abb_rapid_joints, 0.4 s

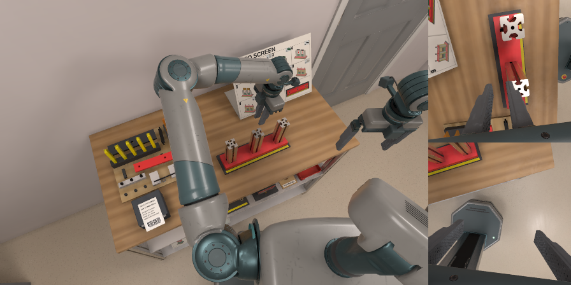R joints 108 47 -74 136 -60 100 -87, 380 -204 379, 0 0 -100, 0 -100 0, 128. L joints 109 19 -114 99 -73 77 7, 583 74 221, -4 10 -99, -91 -41 -1, 24. Torso joints 790. Base. Camera 25 229 1084, 46 3 -89, 1 -100 -3
T_ROB_R: MoveAbsJ [108.3,47.4,-74.4,136.0,-60.0,100.1,-86.7], vmax, fine, tool0;
T_ROB_R: g_MoveTo 128.0;
T_ROB_L: MoveAbsJ [109.5,18.5,-113.7,98.7,-73.2,76.9,7.4], vmax, fine, tool0;
T_ROB_L: g_MoveTo 23.9;
Set_torso [790.5];
Set_base [0.0,0.0,0.0];

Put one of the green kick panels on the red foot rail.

T_ROB_R: MoveAbsJ [108.2,47.4,-74.5,136.1,-60.2,100.1,-86.6], vmax, fine, tool0;
T_ROB_L: MoveAbsJ [109.3,32.9,-117.0,106.7,-78.8,74.4,2.0], vmax, fine, tool0;
Set_torso [791.6];
